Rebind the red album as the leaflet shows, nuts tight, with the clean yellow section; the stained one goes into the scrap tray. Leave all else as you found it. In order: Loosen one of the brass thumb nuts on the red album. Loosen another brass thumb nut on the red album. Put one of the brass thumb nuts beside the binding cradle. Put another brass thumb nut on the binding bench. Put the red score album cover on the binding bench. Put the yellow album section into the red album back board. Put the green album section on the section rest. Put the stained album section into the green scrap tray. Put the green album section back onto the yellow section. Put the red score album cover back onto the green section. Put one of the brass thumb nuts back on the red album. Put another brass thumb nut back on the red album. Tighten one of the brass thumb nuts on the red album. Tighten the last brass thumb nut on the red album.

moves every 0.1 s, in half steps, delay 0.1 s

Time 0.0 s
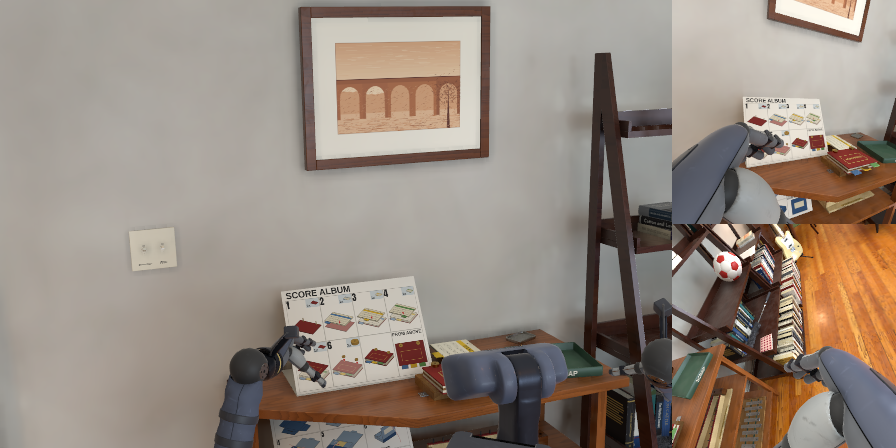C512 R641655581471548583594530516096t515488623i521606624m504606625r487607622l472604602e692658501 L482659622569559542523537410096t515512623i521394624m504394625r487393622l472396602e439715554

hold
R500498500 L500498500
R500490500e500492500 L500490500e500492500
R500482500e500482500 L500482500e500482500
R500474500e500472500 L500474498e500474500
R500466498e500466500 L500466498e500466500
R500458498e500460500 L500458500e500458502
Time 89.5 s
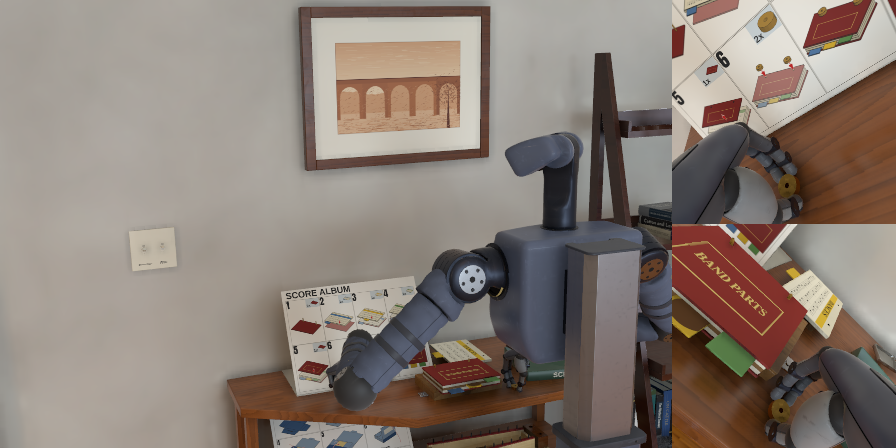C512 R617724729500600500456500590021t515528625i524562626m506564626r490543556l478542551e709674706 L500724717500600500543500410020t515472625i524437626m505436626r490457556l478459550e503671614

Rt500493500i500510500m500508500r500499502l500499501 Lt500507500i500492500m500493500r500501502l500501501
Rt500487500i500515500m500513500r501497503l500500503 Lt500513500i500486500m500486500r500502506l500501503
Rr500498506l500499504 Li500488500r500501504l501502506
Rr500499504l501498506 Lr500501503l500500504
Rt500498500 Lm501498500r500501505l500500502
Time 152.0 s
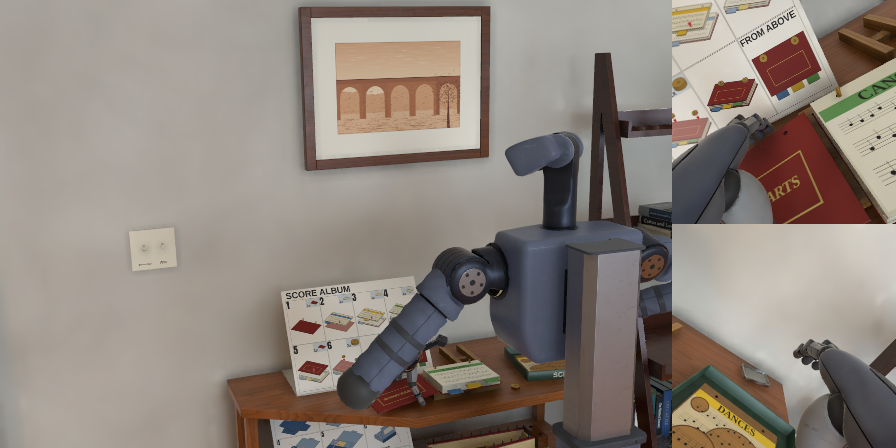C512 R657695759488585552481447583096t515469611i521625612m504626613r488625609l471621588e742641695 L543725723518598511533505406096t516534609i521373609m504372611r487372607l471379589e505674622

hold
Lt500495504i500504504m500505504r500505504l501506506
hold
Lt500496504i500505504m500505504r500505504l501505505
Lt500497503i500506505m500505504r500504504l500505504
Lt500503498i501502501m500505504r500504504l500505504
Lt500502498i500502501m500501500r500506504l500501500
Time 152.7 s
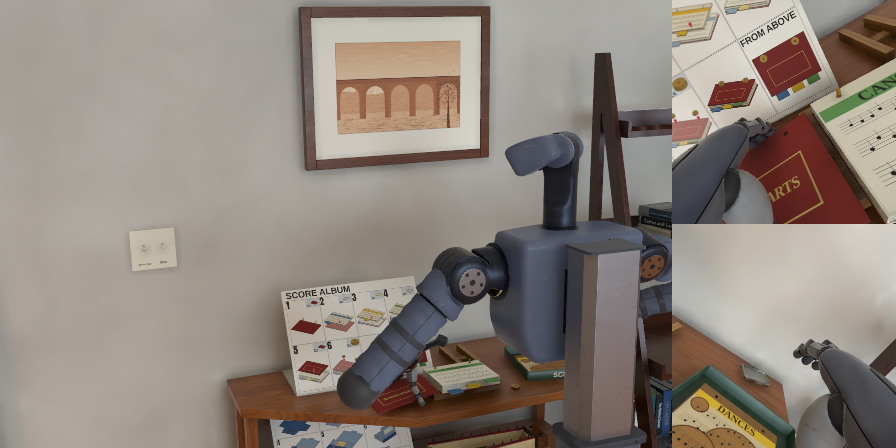C512 R657695759488585552481447583096t515469611i521625612m504626613r488625609l471621588e742641695 L543725723518598512533505406096t516529613i521378615m504379616r487378612l472388597e505674622

Lt499497502i500503501l500498499
Lt500491505i500505502m500501499
Lt500489506i500506503m500502501
Lr500503501
L500502500t499492504i500507503m500503501r501504502l500501501
Lt499492504i500509504m500505502l500502502
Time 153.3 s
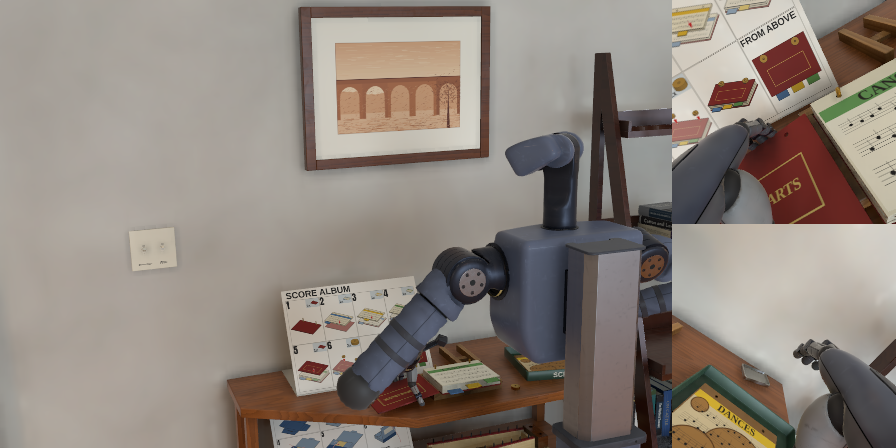C512 R657695759488585552481447583096t515469611i521625612m504626613r488625609l471621588e742641695 L543725723518598511533505406096t516526615i521381615m504380617r487381614l472387596e505674622

Li500510505m500505503l500503502
Lr500505502
hold
L500502500t498494503m500504501
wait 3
L500502502t498495501r500506502
L500500502
L500496500
L500488500
L500478500
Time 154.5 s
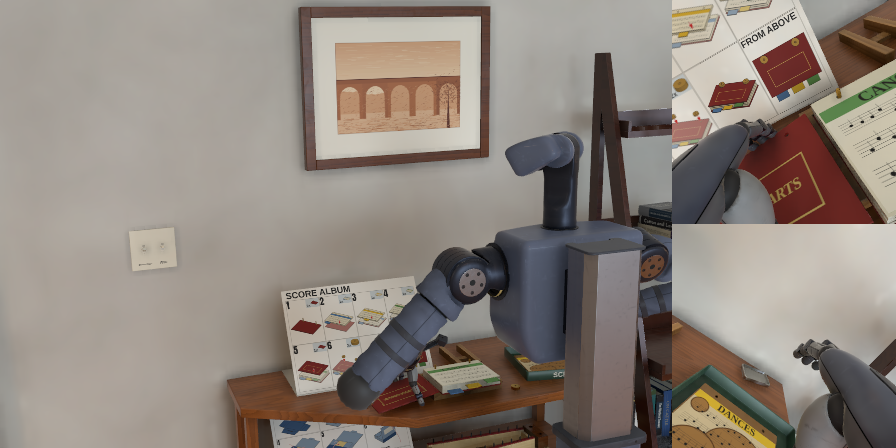C512 R657695759488585552481447583096t515469611i521625612m504626613r488625609l471621588e742641695 L543724723518598511533505406096t517523616i521381616m504381618r487381615l472390598e505674622

L500470500
L498468500t496498501i500511505r501507503
L498468502
L498468502
L502470500
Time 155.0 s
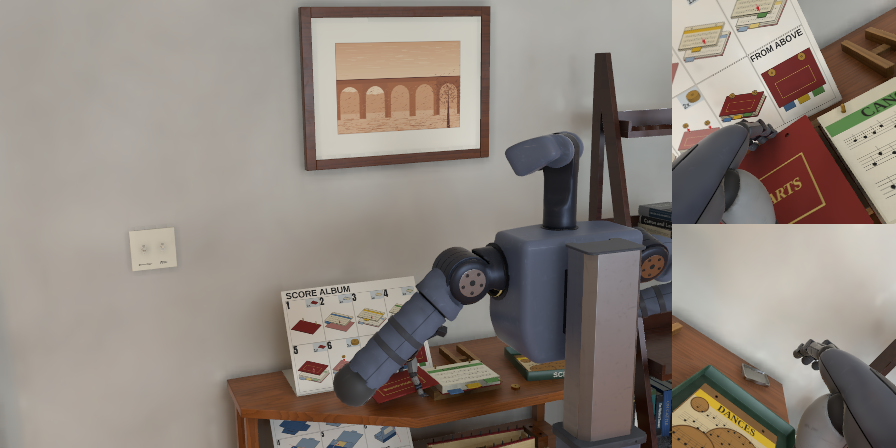C512 R657695759488585552481447583096t515469611i521625612m504626613r488625609l471621588e742641695 L542717723518598512533505406096t516523616i521381616m504381618r487381615l472390598e503672623

L502472498
L500478498m501505502r501508503
hold
hold
hold
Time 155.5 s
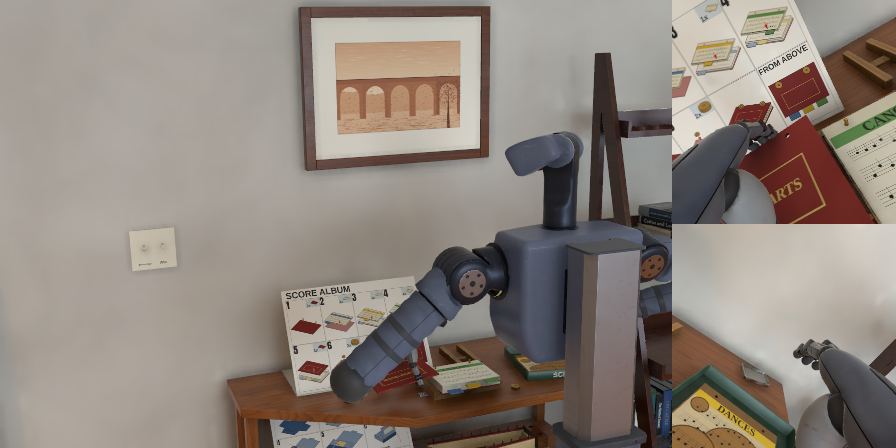C512 R657695759488585552481447583096t515469611i521625612m504626613r488625609l471621588e742641695 L542711723518598511533505406096t516524617i521381617m504381618r487382615l472390598e501671624

L519496505499500508500
L541492511499502514500
R502500500 L566490518499502516500
L584490523499502516500
L590494526498502513500e564548571
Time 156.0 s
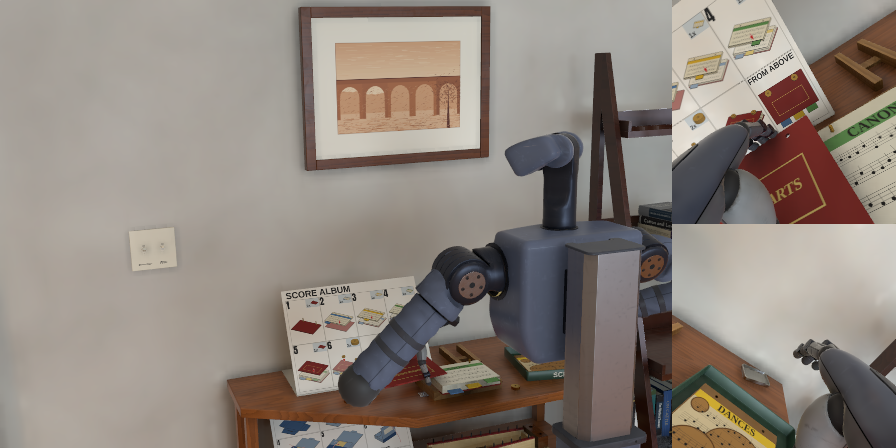C512 R657695759488585552481447583096t515469611i521625612m504626613r488625609l471621588e742641695 L553710726508599511531508405096t516524617i521381617m504381618r488382615l472390598e511681634

L584498525t498497501i500512505m500505501r500509504
L565500521
L545500514
L522500508
L507500503
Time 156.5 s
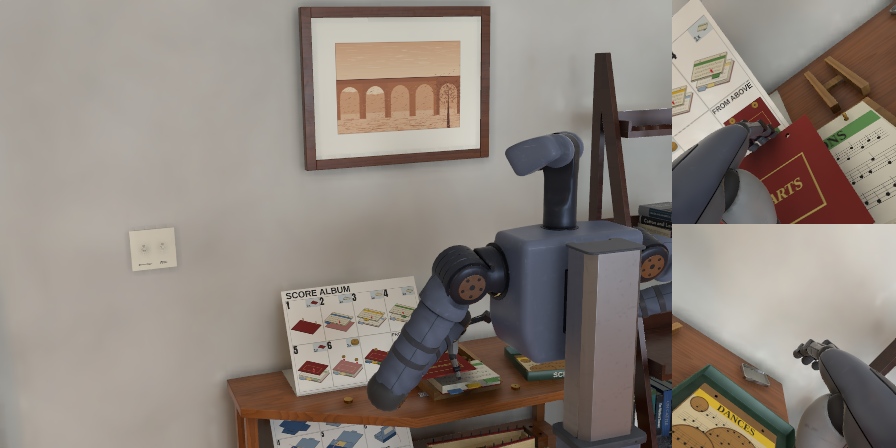C512 R657695759488585552481447583096t515469611i521625612m504626613r488625609l471621588e742641695 L570709731504599510531508405096t517524617i521381617m504382618r487382616l472390598e523687645

hold
hold
L519502505
L541504511t495497501m501504501r501509503
L562506517498500502500
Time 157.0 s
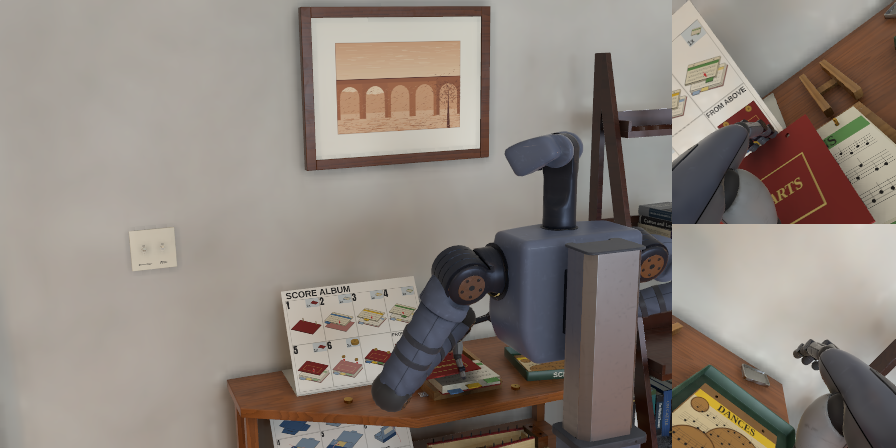C512 R657695758488585552481447583096t515469611i521625612m504626613r488625609l471621588e742641695 L575710732504599510530508405096t517524617i521381617m504382618r487382616l472390598e527689648

L571508521497502505500
L556512518e543508537
L532516510498500502500
L513514502
L504510499
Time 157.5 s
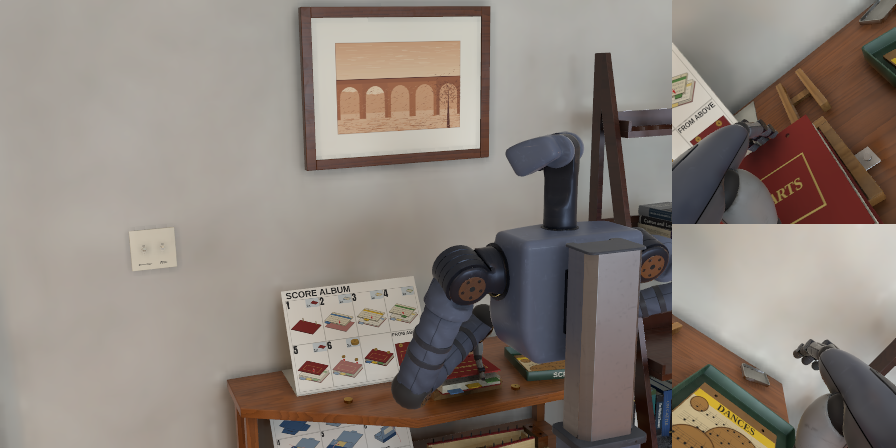C512 R657695759488585552481447583096t515469611i521625612m504626613r488625609l471621588e742641695 L587713736502600508530507405096t516524617i521382617m505382618r487382616l472390598e537691655

L500510498
L500510500
hold
L500502500
hold
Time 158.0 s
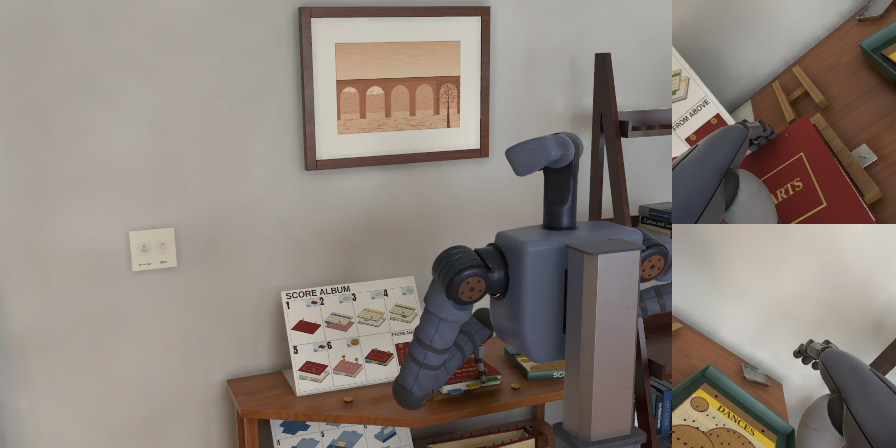C512 R657695759488585552481447583096t515469611i521625612m504626613r488625609l471621588e742641695 L587715736502600508530507405096t516524617i521382617m505382618r487382616l472390598e537691654

hold
R500500500 L500502500
L500506500
L500508500
L500506498
hold
L500500500
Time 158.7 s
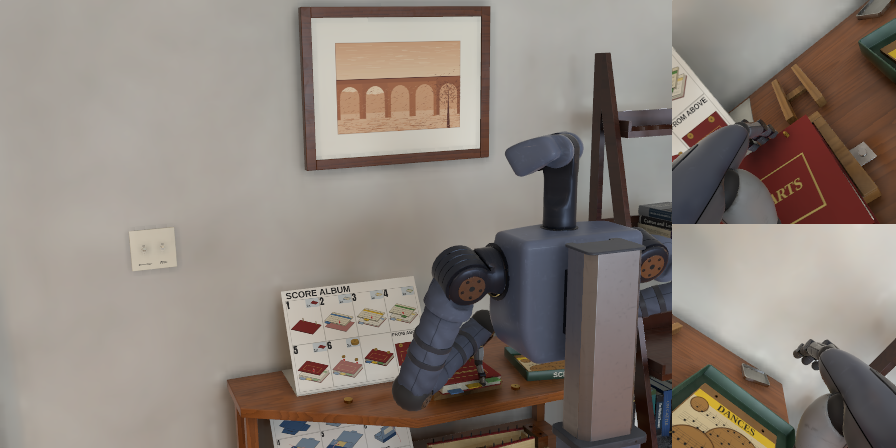C512 R657695759488585552481447583096t515469611i521625612m504626613r488625609l471621588e742641695 L587717736502600508530507405096t516524617i521382617m505382618r487382616l472390598e537691653

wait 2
L500500500t499497501i500510504m500503501r500506503
Lt499499500i500503501m500501500r500502501
Lt499501499i500499499m500499499r500499499l500499499
Lt498502498i500498498m500498498r500498498l500498498
Lt498504498i500498498m500497498r500498498l500496497
Lt498505497i500497497m500496497r500497497l500495497
Lt499508492i500493494m500493494r500492493l499490490
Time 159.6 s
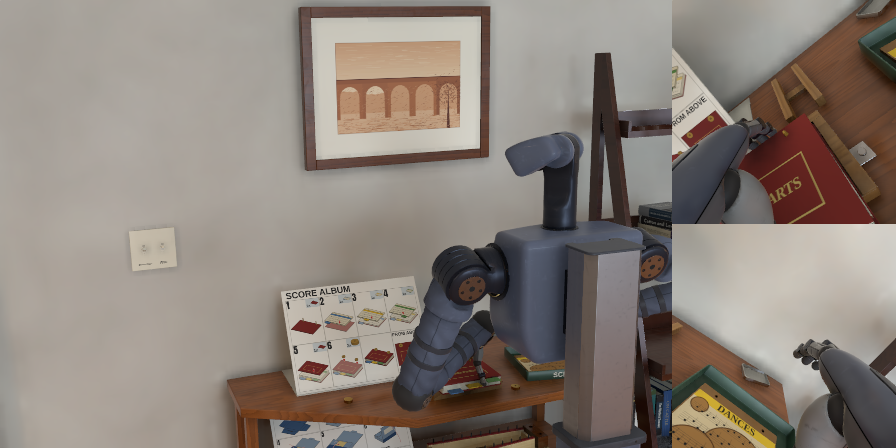C512 R657695759488585552481447583096t515469611i521625612m504626613r488625609l471621588e742641695 L587717736502600508530507405096t516527615i521378614m504378616r487379613l472387596e537691653

Lt500506493i500495495m500495495l499493493
Lt500502497i500497498r500496496
Ll499496496
hold
Li500501500l499497497
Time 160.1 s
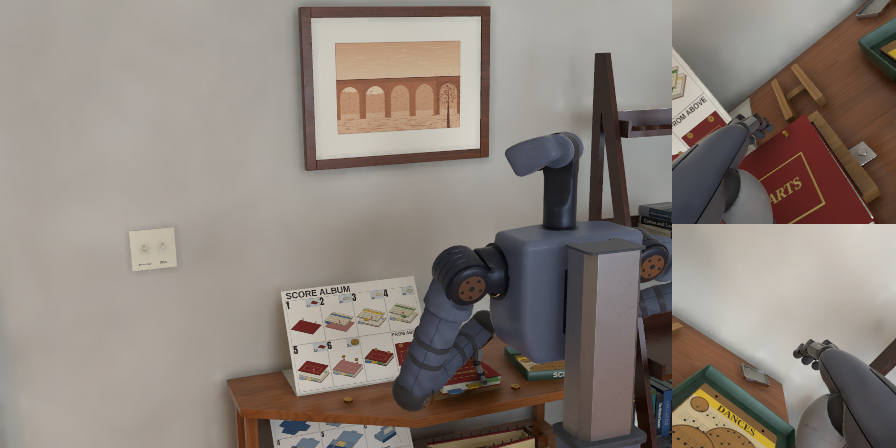C512 R657695759488585552481447583096t515469611i521625612m504626613r488625609l471621588e742641695 L587717736502600508530507405096t515533609i521373609m504372610r487372607l471379588e537691653

L500496500
L500478500
R498500498 L496460499
R481504487493498497500 L472452493
R460508473485494495500 L445456488498498500500
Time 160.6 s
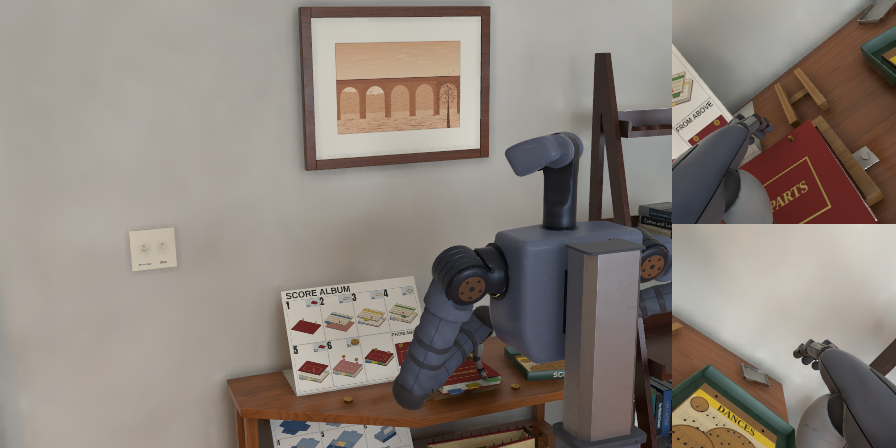C512 R656695758489585551481447583096t515469611i521625612m504626613r488625609l471621588e741642696 L586711736502600508530507405096t515533609i521374609m504372610r487372607l470377587e536691654

R435514457476490492500 L421472482498496500500e441482480
R414518443470488489500 L407490479498496500500
R402522435465486486500e429576546 L400498478496496501500
R400524433461484487500e414574551 L403500479496496501500
R402524435463486487500e404572550 L403500479498494500500
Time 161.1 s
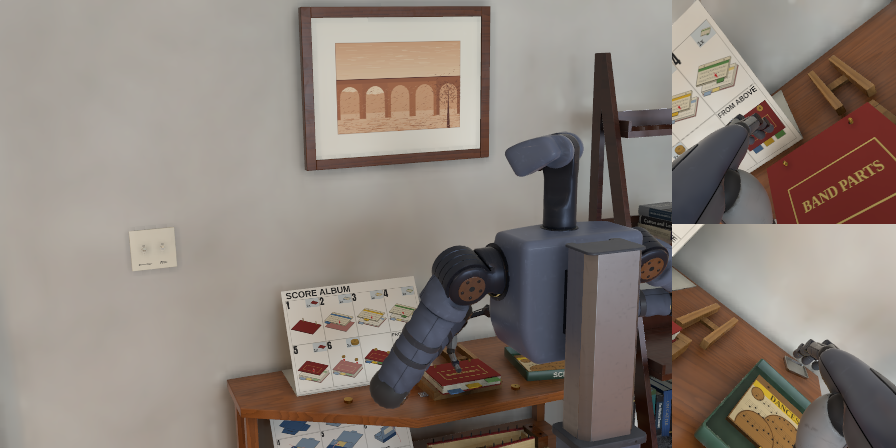C512 R636701743493596526468473591096t515469611i521625612m504626613r488625609l471621588e726659705 L563706730501600506533505406096t515533609i521373609m504372610r487372607l470377586e518684645

R409522440465486488500e400564543 L402500477498494500500
R428516452474490491500e418544531 L402498477498496500500
R453510468482494493500 L402500477496496501500
R479504484491496498500 L402500477496496501500
R495502495 L405498479498494500500
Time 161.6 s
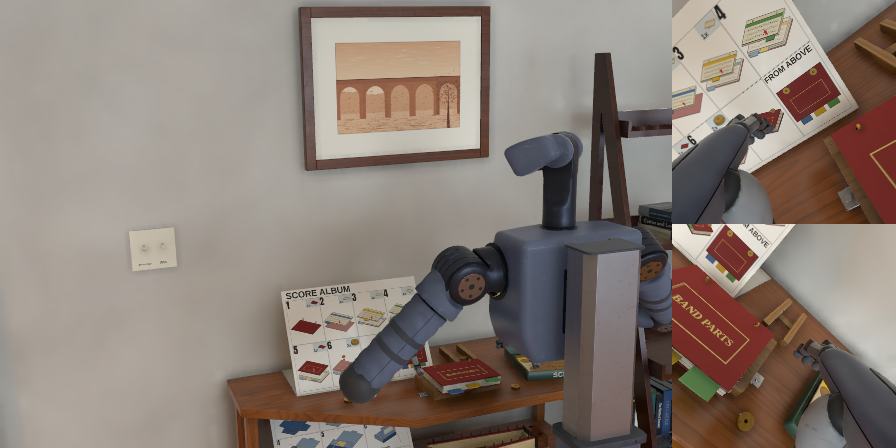C512 R617705729500600501458500591096t515469611i521625612m504626613r488625609l471621588e707670713 L536706724501600503537503407096t515533609i521373609m504372610r487372607l470377586e502672630

L405498479498494500500
L402500477496496501500
L402500477498496500500
L409498480498496500500
L428498485498496500500
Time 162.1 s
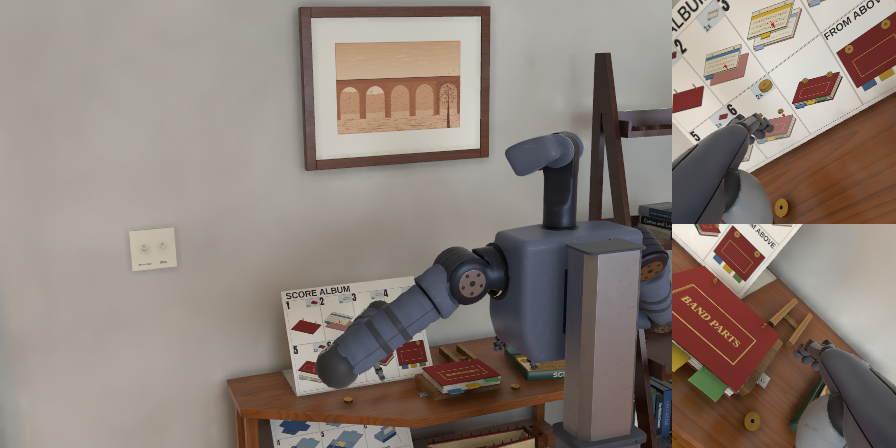C512 R617706729500600500457500590096t515469611i521625612m504626613r488625609l471621588e708670713 L509706718501600501541501409096t515533609i521373609m504372610r487372607l470377586e492656618

L449498489e483462485
L475500495e489476494
L491500498
hold
hold
